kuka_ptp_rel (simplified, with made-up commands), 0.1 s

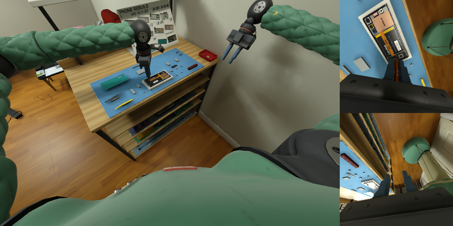R joints 76 79 -70 111 -61 93 -81, 614 -455 158, -21 45 -87, -91 -41 0, 34. L joints 90 28 -91 109 89 -89 -23, 690 -32 85, 1 0 -100, -97 24 -1, 12. Torso joints 578. Base. Camera 130 -21 504, 54 -13 -83, -24 -97 0

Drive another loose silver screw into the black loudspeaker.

R: PTP_REL {A1 0.07, A2 -0.01, A3 0.04, A4 -0.01, A5 0.05, A6 0.08, A7 0.06}
L: PTP_REL {A1 0.41, A2 0.00, A3 -0.38, A4 0.01, A5 0.24, A6 0.26, A7 11.86}
L: GRIP(0.2)
SET_torso({t1 -1.0})
